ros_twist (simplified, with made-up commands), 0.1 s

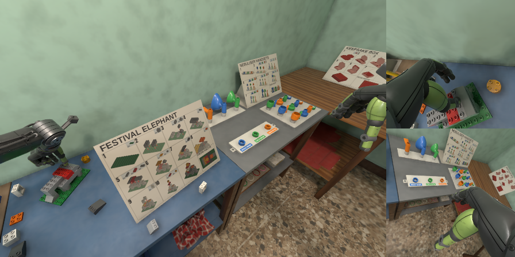R 452 -307 356, -1 0 -100, 100 1 -1, 96, tips 15 -12 123, 21 106 124, 4 106 125, -13 107 122, -28 104 102. L 406 616 82, 0 0 -100, -5 -100 0, 41, tips 15 -19 124, 23 -74 126, 6 -74 125, -10 -40 66, -22 -39 59. Base. Camera 105 15 599, 75 13 -65, 17 -99 0

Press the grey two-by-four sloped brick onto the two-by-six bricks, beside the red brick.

right_twist: {linear: {x: -0.006, y: -0.012, z: -0.001}, angular: {x: 0.00, y: 0.00, z: 0.00}}
right_gripper: {position: 0.096}
right_thumb: {thumb_x: 0.000, thumb_y: 0.000, thumb_z: 0.000}
right_index: {index_x: 0.000, index_y: 0.000, index_z: 0.000}
right_middle: {middle_x: 0.000, middle_y: 0.000, middle_z: 0.000}
right_ring: {ring_x: 0.000, ring_y: 0.000, ring_z: 0.000}
right_little: {little_x: 0.000, little_y: 0.000, little_z: 0.000}
left_twist: {linear: {x: -0.001, y: -0.001, z: -0.051}, angular: {x: 0.00, y: 0.00, z: 0.00}}
left_gripper: {position: 0.041}
left_thumb: {thumb_x: 0.000, thumb_y: 0.000, thumb_z: 0.000}
left_index: {index_x: 0.000, index_y: 0.000, index_z: 0.000}
left_middle: {middle_x: 0.000, middle_y: 0.000, middle_z: 0.000}
left_ring: {ring_x: 0.000, ring_y: 0.000, ring_z: 0.000}
left_little: {little_x: 0.000, little_y: 0.000, little_z: 0.000}
cmd_vel: {linear: {x: 0.000, y: 0.000}, angular: {z: 0.00}}
